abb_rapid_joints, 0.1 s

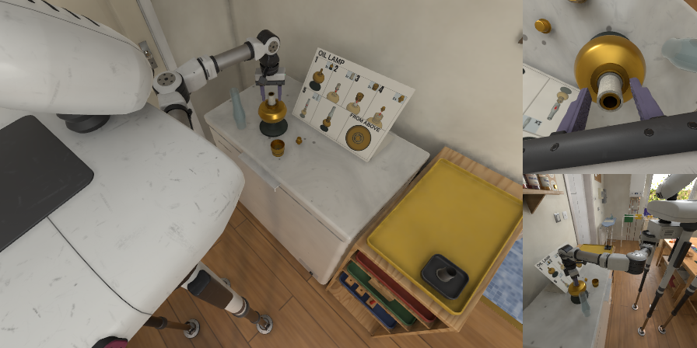R joints -63 100 90 85 80 91 -55, 776 200 166, -1 0 -100, -55 84 0, 54. Torso joints 688. Base. Camera 131 -335 818, 40 42 -82, 62 -78 -9
MoveAbsJ [-63.3,99.8,90.3,85.0,80.1,90.9,-55.1], vmax, fine, tool0;
g_MoveTo 54.3;
Set_torso [688.4];
Set_base [0.0,0.0,0.0];

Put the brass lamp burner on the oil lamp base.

MoveAbsJ [-63.4,101.2,89.7,84.8,78.7,91.7,-60.8], vmax, fine, tool0;
